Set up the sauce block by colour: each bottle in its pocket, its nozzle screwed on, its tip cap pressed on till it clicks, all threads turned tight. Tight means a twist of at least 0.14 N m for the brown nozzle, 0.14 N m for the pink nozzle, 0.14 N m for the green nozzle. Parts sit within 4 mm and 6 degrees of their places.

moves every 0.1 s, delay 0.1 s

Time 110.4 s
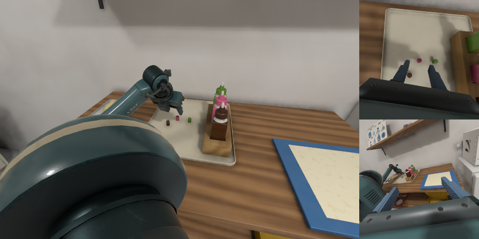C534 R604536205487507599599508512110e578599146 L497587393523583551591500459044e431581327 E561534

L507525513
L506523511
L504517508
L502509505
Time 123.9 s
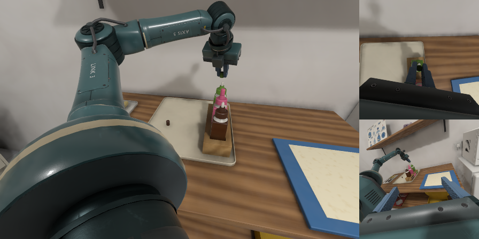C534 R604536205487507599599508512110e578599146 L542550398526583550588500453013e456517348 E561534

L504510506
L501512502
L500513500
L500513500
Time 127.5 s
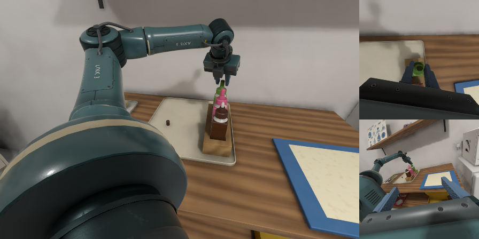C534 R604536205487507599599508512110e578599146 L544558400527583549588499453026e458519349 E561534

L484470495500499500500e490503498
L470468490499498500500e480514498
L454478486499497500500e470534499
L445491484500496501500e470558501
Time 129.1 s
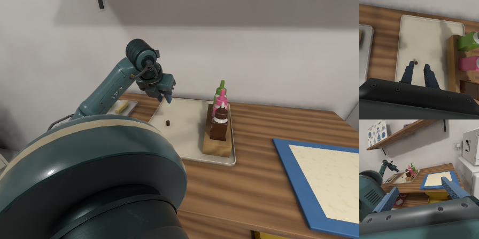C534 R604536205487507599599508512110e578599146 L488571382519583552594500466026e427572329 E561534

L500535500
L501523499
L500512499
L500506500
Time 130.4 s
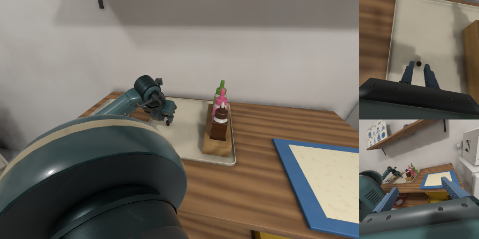C534 R604536205487507599599508512110e578599146 L489594386519584551594500465026e422578319 E561534

L502509505
hold
hold
hold
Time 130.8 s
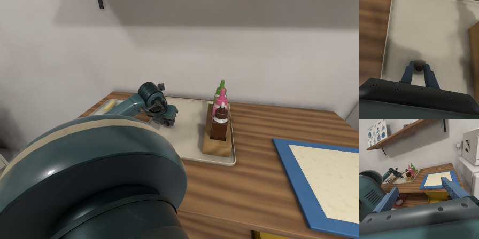C534 R604536205487507599599508512110e578599146 L490598389519584552594500465026e423579319 E561534

L500500500500500500474
hold
hold
hold
hold
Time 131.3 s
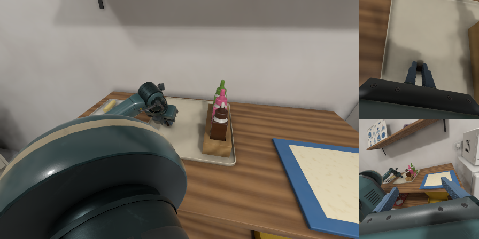C534 R604536205487507599599508512110e578599146 L490598389519583552594500465014e423579319 E561534

hold
L500495499
L501485499
L505474496
L512465490e505486518
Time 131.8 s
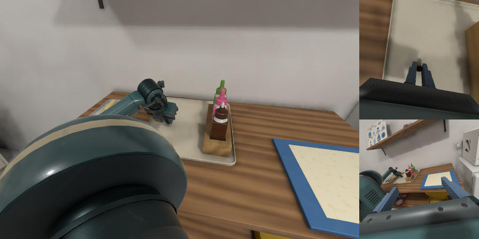C534 R604536205487507599599508512110e578599146 L490594388519583552594500466014e423578319 E561534

L520461482
L528461475
L532462472
L533462471
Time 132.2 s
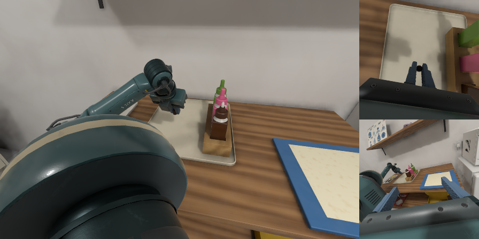C534 R604536205487507599599508512110e579599146 L500578380519583552594500465014e427572329 E561534

L533462471500501500500
L534463471
L534463471
L533462471
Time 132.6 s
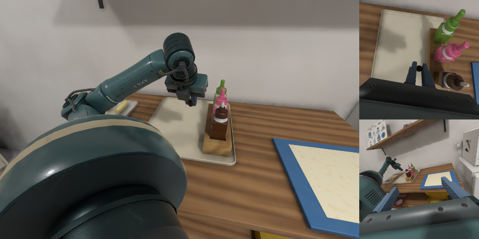C534 R604536205487507599599508512110e579599146 L514563368519583552594500465014e436557342 E561534

L533462471
L533462471499501499500
L529471474
L523487480
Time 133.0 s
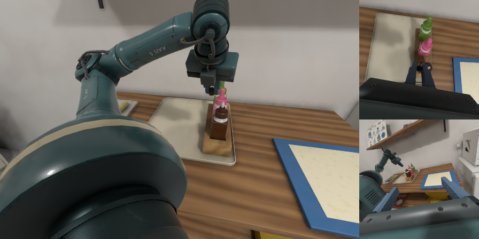C534 R604536205487507599599508512110e578599146 L527547356519584551593500464014e449534350 E561534

L515501487
L507509494
L502509499
L500506501
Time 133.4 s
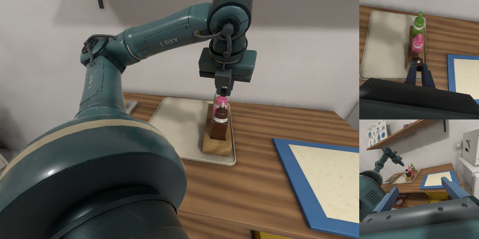C534 R604536205487507599599508512110e579599146 L532547351520584551593500464014e456525351 E561534

L500503501
hold
hold
hold
L502502506e502505502
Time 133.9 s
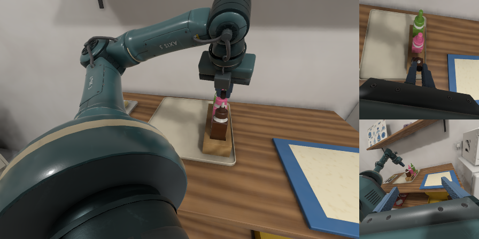C534 R604536205487507599599508512110e579599146 L532548351520584551593500464014e455526351 E561534

L505505512
L506508514
L505509511501500500500
L503510506
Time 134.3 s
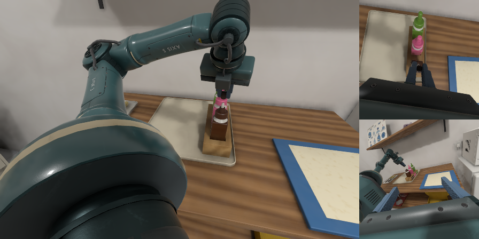C534 R604536205487507599599508512110e578599146 L534551355520584551593500464014e456528351 E561534

L501511502
L500512500
L500513500
L500512500
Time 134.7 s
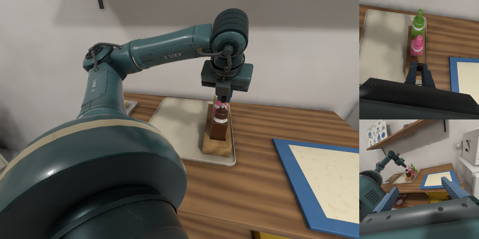C534 R604536205487507599599508512110e578599146 L535555357520583552593500464014e455530351 E561534

L500509500
L500505500
hold
hold
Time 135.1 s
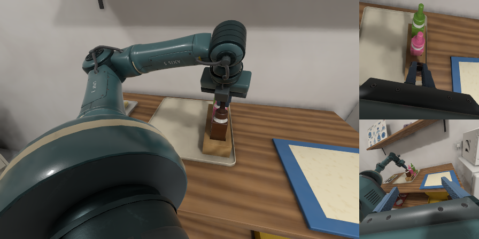C534 R604536205487507599599508512110e578599146 L535559357520583552593500464014e454531352 E561534

L500506500498500501500
L500510500
L500513500497500502500
L499517500
hold
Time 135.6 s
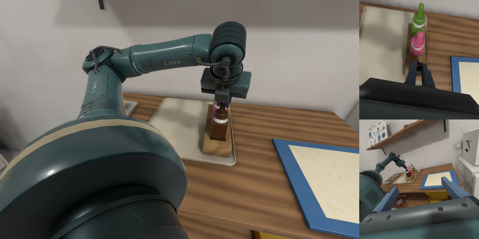C534 R604536205487507599599508512110e578599147 L535559357520583551593500464014e455531352 E561534

hold
L500510501497500502500
L499505500498500501500
L499501500499501501500
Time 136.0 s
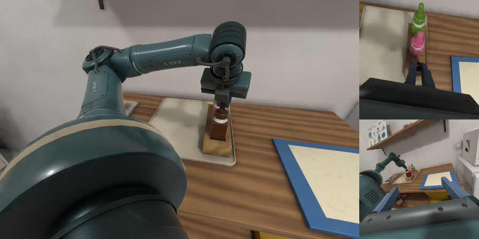C534 R604536205487507599599508512110e578599146 L535559357520584551593500464014e455531352 E561534

L500497500500500500500
L500496500
L500496500501500500500
hold
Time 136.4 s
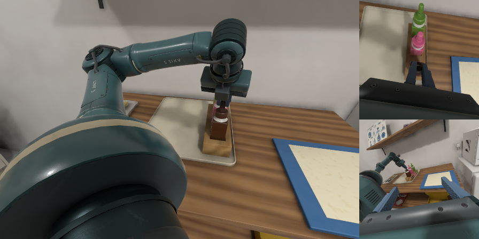C534 R604536205487507599599508512110e578599146 L535558357520584551593500464014e454530351 E561534

hold
hold
L500502500500500500500
L500504500
L500504500
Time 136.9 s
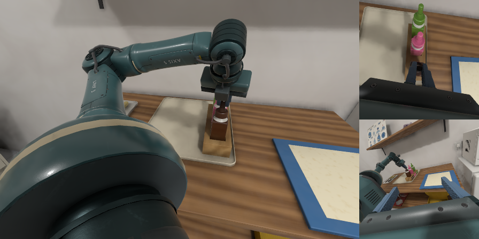C534 R604536205487507599599508512110e578599146 L535559357520584551593500464014e454530351 E561534

hold
hold
L500502500499500500526
hold
hold
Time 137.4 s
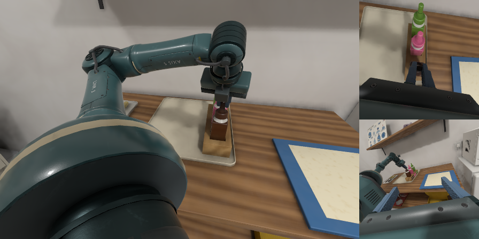C534 R604536205487507599599508512110e578599146 L535559357520584551593500464016e454531351 E561534

L500500500
hold
hold
L500498500
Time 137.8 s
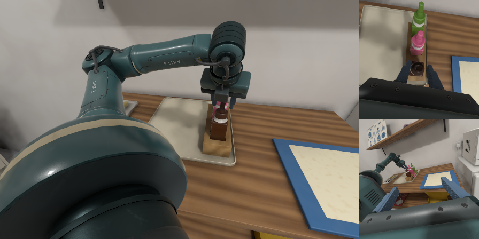C534 R604536205487507599599508512110e578599146 L535559357520584551593500464040e454531351 E561534

L500491500
L499482500
L498471499
L494464497
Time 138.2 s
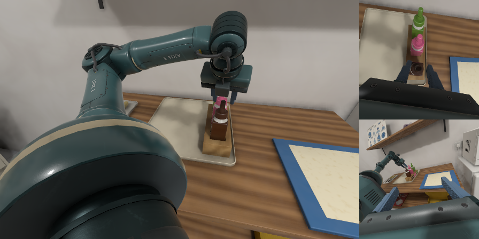C534 R604536205487507599599508512110e578599146 L535554357520584551593500464040e455529351 E561534

L481468492
L470478487
L472488488
L480494491
